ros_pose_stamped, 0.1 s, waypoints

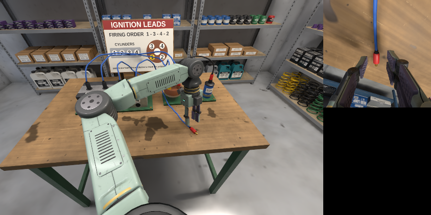R 672 -198 64, -18 -10 -98, 47 -88 0, 40. Base. Head -6 42. Camera 240 -9 539, 74 -8 -66, -11 -99 0
pose: {position: {x: 0.6720, y: -0.1976, z: 0.0640}, orientation: {x: 0.965, y: 0.243, z: -0.100, w: 0.025}}
gripper: {position: 0.0404}
base: {forward: 0.0000, left: 0.0000, turn_left: 0.000}
head: {pan: -0.106, tilt: 0.726}

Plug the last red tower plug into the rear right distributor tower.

pose: {position: {x: 0.6637, y: -0.1997, z: 0.0420}, orientation: {x: 0.963, y: 0.249, z: -0.100, w: 0.025}}
base: {forward: 0.0000, left: 0.0004, turn_left: 0.000}
